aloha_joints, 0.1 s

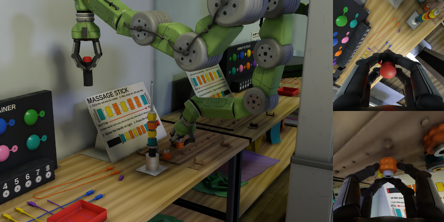R joints 16 0 0 81 147 54 106, 523 -380 777, 49 -37 -79, 61 79 0, 35, tips 18 -26 147, 18 25 146, -18 4 146, -18 -7 146. L joints -11 41 54 22 110 160 154, 636 87 1177, 0 0 -100, -84 -54 0, 0, tips 18 7 146, 18 -7 146, -18 -9 145, -18 6 145. Torso joints 812. Base. Camera -235 1155 1414, 45 -85 -28, -88 -47 0
[-0.194, 0.717, 0.946, 0.382, 1.921, 2.785, 2.686, 0.00, 0.018, 0.007, 0.146, 0.018, -0.007, 0.146, -0.018, -0.009, 0.145, -0.018, 0.006, 0.145, 0.273, -0.001, -0.006, 1.416, 2.573, 0.943, 1.850, 0.28, 0.018, -0.026, 0.147, 0.018, 0.025, 0.146, -0.018, 0.004, 0.146, -0.018, -0.007, 0.146, 0.812, 0.000, 0.000, 0.000]

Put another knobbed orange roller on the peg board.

[-0.194, 0.717, 0.949, 0.380, 1.920, 2.786, 2.685, 0.00, 0.017, -0.002, 0.142, 0.022, 0.009, 0.138, -0.014, 0.004, 0.139, -0.014, -0.008, 0.138, 0.274, 0.024, -0.031, 1.359, 2.575, 0.874, 1.896, 0.16, 0.018, -0.015, 0.144, 0.018, 0.012, 0.143, -0.018, -0.009, 0.139, -0.018, 0.006, 0.140, 0.812, 0.000, 0.000, 0.000]
